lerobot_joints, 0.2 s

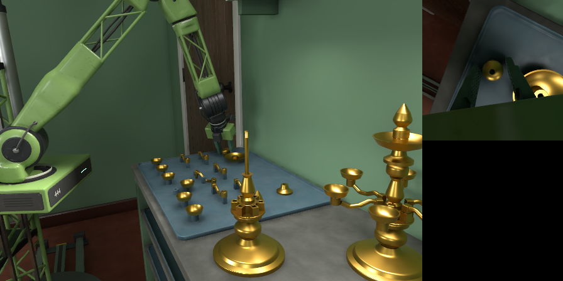R joints -19 40 123 93 17 -135, 724 301 772, 19 36 -91, 89 -45 0, 48. Torso joints 538. Base. Camera 710 -1005 1170, -3 97 -25, 100 2 -5
{"j1.pos": -19.0, "j2.pos": 39.7, "j3.pos": 123.3, "j4.pos": 93.1, "j5.pos": 16.5, "j6.pos": -134.9, "grip.pos": 46, "t1.pos": 537.7, "forward.pos": 0.0, "left.pos": 0.0, "turn_left.pos": 0.0}

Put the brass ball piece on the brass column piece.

{"j1.pos": -18.9, "j2.pos": 39.7, "j3.pos": 123.3, "j4.pos": 92.9, "j5.pos": 16.5, "j6.pos": -134.8, "grip.pos": 21, "t1.pos": 537.6, "forward.pos": 0.0, "left.pos": -0.1, "turn_left.pos": 0.0}
